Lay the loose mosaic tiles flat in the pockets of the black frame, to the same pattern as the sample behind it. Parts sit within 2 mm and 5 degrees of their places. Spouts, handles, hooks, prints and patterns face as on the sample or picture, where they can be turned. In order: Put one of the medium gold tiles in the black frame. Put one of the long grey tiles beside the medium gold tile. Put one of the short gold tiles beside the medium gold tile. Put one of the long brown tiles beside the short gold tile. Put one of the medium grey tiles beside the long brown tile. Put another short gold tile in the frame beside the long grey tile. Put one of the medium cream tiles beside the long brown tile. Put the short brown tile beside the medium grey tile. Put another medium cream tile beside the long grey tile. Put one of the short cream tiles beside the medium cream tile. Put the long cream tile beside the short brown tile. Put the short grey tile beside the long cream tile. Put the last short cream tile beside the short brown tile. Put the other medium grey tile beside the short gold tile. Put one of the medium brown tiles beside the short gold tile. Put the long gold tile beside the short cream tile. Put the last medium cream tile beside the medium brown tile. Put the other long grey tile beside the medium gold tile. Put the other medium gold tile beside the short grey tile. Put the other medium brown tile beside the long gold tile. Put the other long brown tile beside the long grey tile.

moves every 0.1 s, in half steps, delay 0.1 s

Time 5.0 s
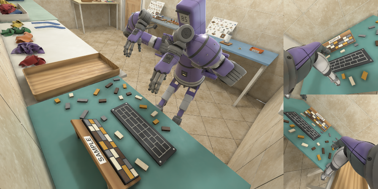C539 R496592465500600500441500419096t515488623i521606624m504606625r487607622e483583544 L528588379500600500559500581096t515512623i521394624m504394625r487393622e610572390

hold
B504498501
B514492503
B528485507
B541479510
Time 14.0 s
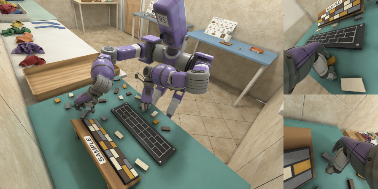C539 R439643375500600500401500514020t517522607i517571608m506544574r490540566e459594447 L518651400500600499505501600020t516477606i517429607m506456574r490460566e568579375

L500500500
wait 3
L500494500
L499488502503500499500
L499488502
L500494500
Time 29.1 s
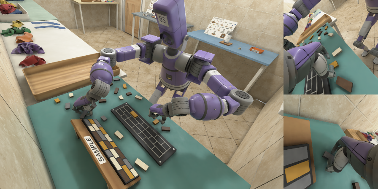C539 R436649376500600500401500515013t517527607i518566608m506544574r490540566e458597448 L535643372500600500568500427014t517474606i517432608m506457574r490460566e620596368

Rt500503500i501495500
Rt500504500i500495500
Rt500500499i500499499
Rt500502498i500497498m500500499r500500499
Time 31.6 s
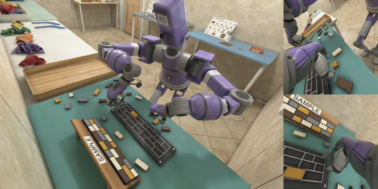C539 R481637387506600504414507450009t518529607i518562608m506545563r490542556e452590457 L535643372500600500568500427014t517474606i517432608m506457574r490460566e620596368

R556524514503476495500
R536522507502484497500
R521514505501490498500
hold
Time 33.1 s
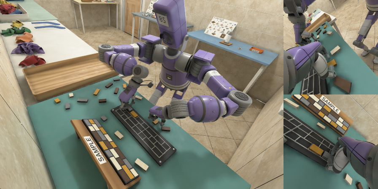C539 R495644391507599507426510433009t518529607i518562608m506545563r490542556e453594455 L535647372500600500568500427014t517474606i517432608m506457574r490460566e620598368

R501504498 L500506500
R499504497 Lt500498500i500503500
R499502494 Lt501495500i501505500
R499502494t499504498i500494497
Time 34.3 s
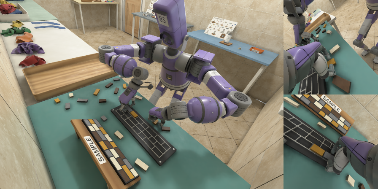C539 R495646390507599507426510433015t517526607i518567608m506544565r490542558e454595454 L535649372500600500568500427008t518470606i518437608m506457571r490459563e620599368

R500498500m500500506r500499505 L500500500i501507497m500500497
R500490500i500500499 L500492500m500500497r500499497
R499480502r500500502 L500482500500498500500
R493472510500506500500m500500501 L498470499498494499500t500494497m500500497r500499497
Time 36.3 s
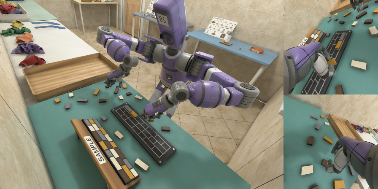C539 R467640431503600499401503516015t517526606i517568607m506543574r490540566e445578484 L526636366506600501599494511008t518470607i518438608m506456563r490457556e622586369

R462502556502536504500 L487500494499460497500
R469510546502530504500 L487500491501460498500
R475516536502524504500 L488500489501462498500e472482498
R482516526502516501500 L487500491501462498500
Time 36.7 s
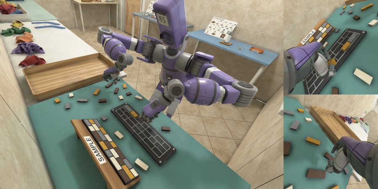C539 R459640442501600499408501540015t517526606i517568607m506543574r490540566e443581494 L523636365507600503592492539008t518470607i518438608m506456563r490457556e618585368

R489514517502510501500 L487502491501462498500
R496508507500506500500 L490514493501466498500
R499502502 L492522494501474498500
L495522497499484497500
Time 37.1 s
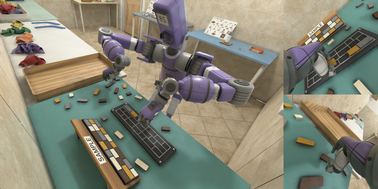C539 R457643446500600500413500548015t517526606i517568607m506543574r490540566e443583497 L521638363507600506578490562008t518470607i518438608m506456563r490457556e612582368

L497514498499490497500
L498506499500496500500
hold
L500502500500500500500
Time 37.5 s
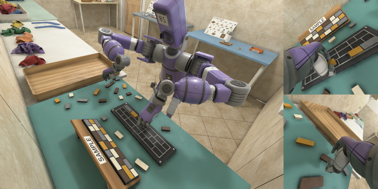C539 R457643446500600500413500549015t517526606i517568607m506543574r490540566e443583497 L520641362508599507572489568008t518470607i518438608m506456563r490457556e609583367

hold
hold
hold
R500510500 L502506501500502500500
R500520500 L502514501500504500500
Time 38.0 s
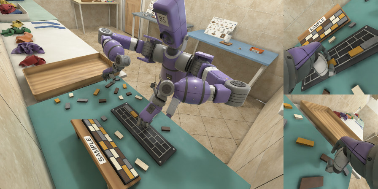C539 R457643446500600500413500549015t517526606i517568607m506543574r490540566e443583497 L520641362508599507572489568008t518470607i518438608m506456563r490457556e609583367

R500524500 L502518501
R500522500 L500516500
R500518500 L500512500
R500512500 L500510500
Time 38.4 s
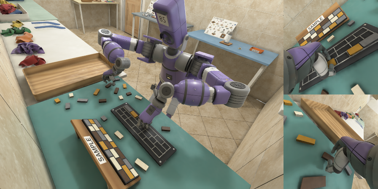C539 R457647446500600500413500549015t517526606i517568607m506543574r490540566e443585496 L520644363508599507573489567008t518470607i518438608m506456563r490457556e610585367

R500506500 L497506501
Rt500503500i500498500 L497506501
Rt500505500i500495500 L494504501
L494504501t499495497i500504498m500499499
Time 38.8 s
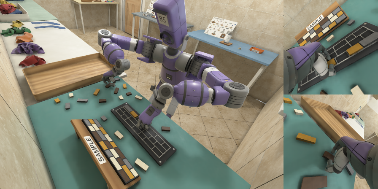C539 R457649446500600500413500549014t517526606i517568607m506543574r490540566e442586496 L520645363508599507573490567008t518470607i518438607m506456563r490457556e609586367

Ri500495500 Lt500498499i500501500m500499500
Rt500502500i500495500 Lt500501500i500499500m500501500
Rt500498500i500499500 Lt501502500m500501501
Rt501501498i501498498m500500499r500500499 Lt501503500i500498500
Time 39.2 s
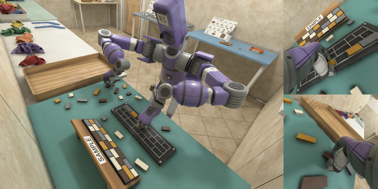C539 R457649446500600500413500549008t517530607i518563608m506543574r490540566e442586496 L519646363508599507573489567009t518471607i518438608m506455563r490457556e608586367

Ri501497498m500500497r500500497 Lt500503500i500497500
Li499495500m500500504r500501504
Rt500504499i500495499m500500497r500500497 Lt499501499m500500506r500502506
Rm500500497r500500497 Lm500501507r500502507
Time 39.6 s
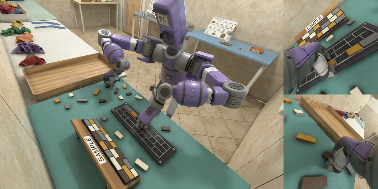C539 R457649446500600500413500549009t518529606i518563607m506543571r490540564e442586496 L519646363508599507573489567014t518474607i518434608m506456565r490458557e608586367

Rt500505498i501494498m500500497 Lm500500506r500501505
Rt500506497i501493497m500500497r500500497 Lm500500504r500500503
Lr500500502
Rm500500497r500501497 Lm500500501
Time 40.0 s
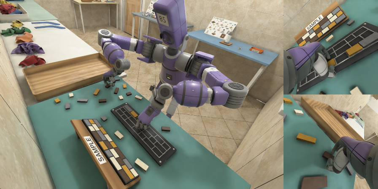C539 R457649446500600500413500549008t518530607i518563608m506543568r490540560e442586496 L519646363508599507573489567015t518474606i517432608m506457573r490460565e608586367

Lm500500501
hold
Rm500501498r500501499
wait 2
R499492502m500501499r500501499 L500492500
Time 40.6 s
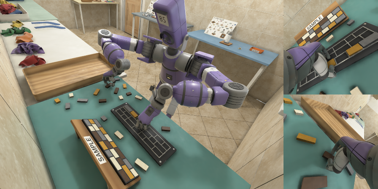C539 R457649446500600500413500548009t518530607i518563608m506544564r490542557e442586496 L519646363508599507573489567015t517474606i517432608m506457574r490460566e608586367

R501482498 L504480498500502500500e505486503
R510470485500494500500 L515470488499506502500e523482506
R523464470500488500500e506472466 L532466478499510502500
R540458448500480500500e512452443 L554468459498516503500
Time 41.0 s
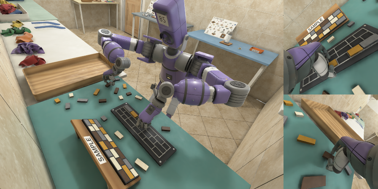C539 R457646445500600500412500547009t518530607i518563608m506545563r490543556e443584496 L520642362508599506575490566015t518474606i517432608m506457574r490460566e610584367

R554458431499474497500e522440425 L571474445497524505500
R561468421499470497500e525452418 L585486435498528506500
R563482417499468497500e530466414 L588494434498528506500
R564494416499466497500 L589500432497528505500
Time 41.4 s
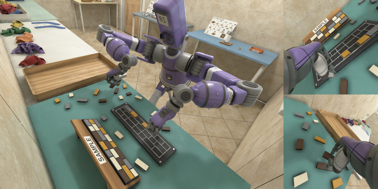C539 R468637432501600500405501531009t518530607i518563608m506545563r490543556e447574481 L534637351505600504584494553015t517474606i517432608m506457574r490460566e627585371

R564498416499466497500 L585502435497528505500
R564500416498466496500 L575500442497524505500
R566500414499468494500 L561500452497520505500
R566500414501468496500e544494428 L541500468498514503500
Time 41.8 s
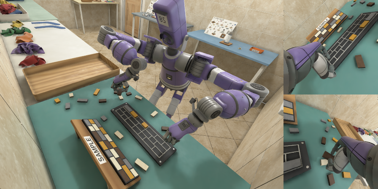C539 R482637414503600500400503506009t518530607i518563608m506545563r490543556e454571463 L552637338501600501593498536015t517474606i517432608m506457574r490460566e641591377

R564500416499466497500e548494433 L524502482499508502500
R566500414498466496500 L510500492
R564500416498468496500 L504502498
R566500414499466497500 L500500500
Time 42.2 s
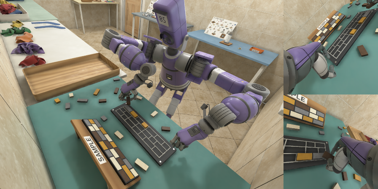C539 R496637396506600502402506482009t518530607i518563608m506545563r490543556e464571448 L558637333499600500595501530015t517474606i517432608m506457574r490460566e644592378

R566502414499466497500
R566500414499466497500
R564500416499466497500 L500500500
R563500415499468497500
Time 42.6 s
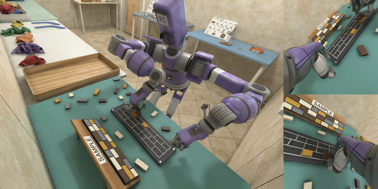C539 R510637377507600504409508459009t518530607i518563608m506545563r490543556e475573436 L558637333500600500595500530015t517474606i517432608m506457574r490460566e644592378

R562502416499468497500e554528459
R555512426499472497500e547544462
R541520443499478497500e533554469
R526520462498486499500e523546480
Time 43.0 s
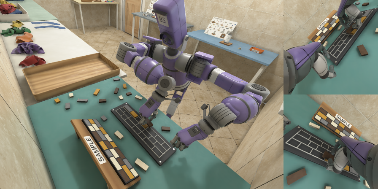C539 R524638361507599507421510439009t518530607i518563608m506545563r490543556e487579427 L558637333500600500595500530015t517474606i517432608m506457574r490460566e644592378

R516514477498492499500e512534489
R505508489498496499500e503520495
R501504496e499516497
R498500499
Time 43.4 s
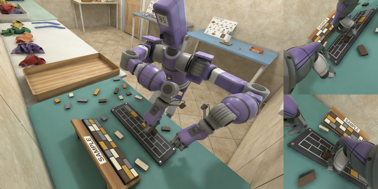C539 R528641355508599508426511433009t518530607i518563608m506545563r490543556e491587424 L558637333500600500595500530015t517474606i517432608m506457574r490460566e644592378

hold
hold
R498506499
R498512499500502500500
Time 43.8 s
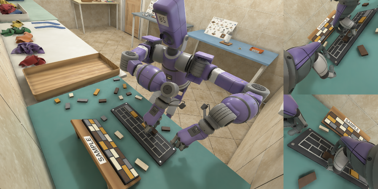C539 R528641355508599507426511433009t518530607i518563608m506545563r490543556e491588424 L558637333500600500595500530015t517474606i517432608m506457574r490460566e644592378

R500514500
R500514500
R500514500t499505497i502492496
R500510500
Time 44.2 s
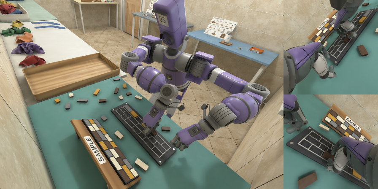C539 R528644354508599507426511434009t518530607i518563608m506545563r490543556e491589423 L558637333500600500595500530015t517474606i517432608m506457574r490460566e644592378

R501506498
R501502496
R500502493
R500502493t500504498i500494497
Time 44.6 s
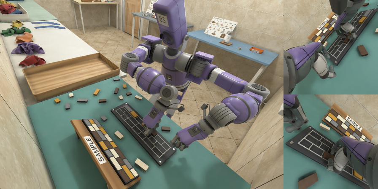C539 R528645354508599507426511434009t517530607i519563608m506545563r490543556e491590423 L558637333500600500595500530015t517474606i517432608m506457574r490460566e644592378

Rt500501499i500498499
R501502498t501500500i500501500
R500502500t501498500i501502500
Rt500497500i500502500
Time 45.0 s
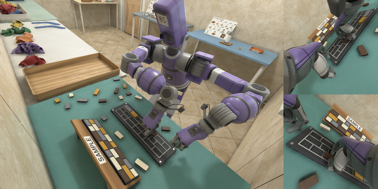C539 R528646353508599507426511434009t517530607i518563608m506545563r490543556e492590423 L558637333500600500595500530015t517474606i517432608m506457574r490460566e644592378

Rt500497500i500503500
Rt500497500i499504500m500499505r500499504
Rm500499506r500498506
Rm500500506r500498507
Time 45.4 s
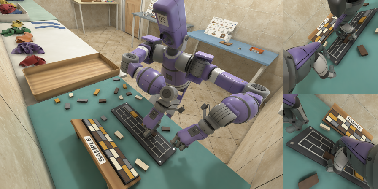C539 R528646353508599507426511434015t517526607i518567608m506544565r490542558e492590423 L558637333500600500595500530015t517474606i517432608m506457574r490460566e644592378

Rm500500506r500499505
Rm500499505r500500504
Rm500499504
hold
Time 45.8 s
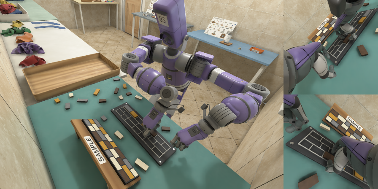C539 R528646353508599507426511434016t517525607i518568608m506544573r490540565e492590423 L558637333500600500595500530015t517474606i517432608m506457574r490460566e644592378

hold
R500490500
R496480502 L499500502500502500500
R483470508499498502500 L490500515500506500500
R462466513 L479500531500510500500
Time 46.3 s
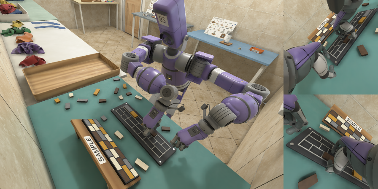C539 R527644353508599507426511434016t517525607i518568608m506543574r490541566e492589423 L558637333500600500596500529015t517474606i517432608m506457574r490460566e644592378

R435470521499496502500 L463500555500516500500e490492493
R412478530499494502500 L449500572500522500500e485492490
R400490534499492502500 L442500582500526500500e478492485
R394498535499492502500 L442502586501526498500e471494485
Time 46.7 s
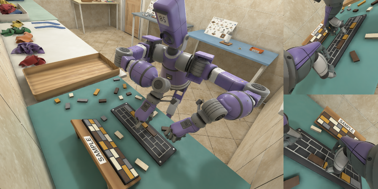C539 R515637358506600506428509432016t517525607i518568608m506543574r490541566e480585429 L551637343500600500598501518015t517474606i517432608m506457574r490460566e642591377

R389498536499494502500 L439498589500528500500e464490483
R393500536499494502500 L440500588500528500500e460492480
R390500537499492502500 L438500591502528501500e451490479
R392500535499492502500 L439500589502528501500e447490478
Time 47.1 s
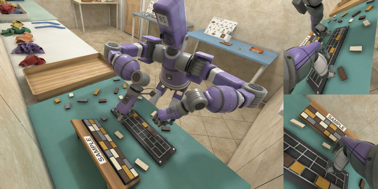C539 R492637365505600505431507428016t517525607i518568608m506543574r490541566e463585443 L538637362500600499600500498015t517474606i517432608m506457574r490460566e635589374

R392500535497494501500 L440500588500528500500e440490478
R393500536497494501500 L439500587500526500500e434490480
R393500536499492502500 L439500587502526501500e430490482
R393500536498492503500 L440500588502528501500e421492485
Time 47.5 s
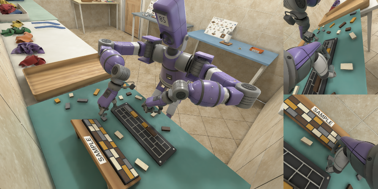C539 R469637373504600504435505424016t517525607i518568608m506543574r490541566e451587459 L525637381500600499598500478015t517474606i517432608m506457574r490460566e622587369

R392500535498494503500 L439500589502528501500e413490489
R390500537499494502500 L439500589500528500500
R393500536497492501500 L440500588500528500500
R390500537496492502500 L439500589500528500500
